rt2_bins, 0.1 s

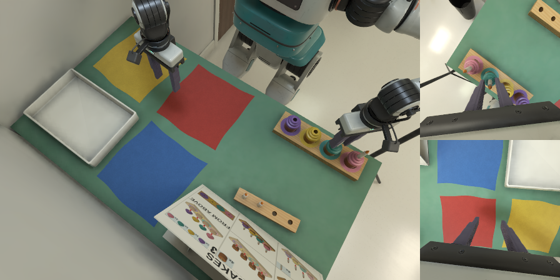R 476 -105 915, 0 0 -100, 0 -100 0, 64. L 287 413 872, 0 0 -100, 77 -64 0, 30. Base. Camera 749 289 1590, -28 -23 -93, -64 77 0

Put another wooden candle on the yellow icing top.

0 128 128 128 128 128 128 128 128 128 132 128 128 128 196 128 128 128
